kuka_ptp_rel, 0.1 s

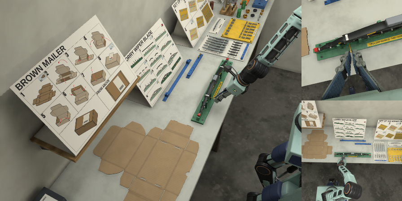R joints 71 38 57 144 -133 24 103, 441 -94 919, 50 -1 -86, -1 -100 0, 7. Torso joints 401. Base. Camera 257 858 1926, 35 -58 -73, -89 -45 -7

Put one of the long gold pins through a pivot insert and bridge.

PTP_REL {A1 -0.41, A2 0.14, A3 -0.08, A4 -0.30, A5 0.49, A6 0.30, A7 0.20}
GRIP(0.0)
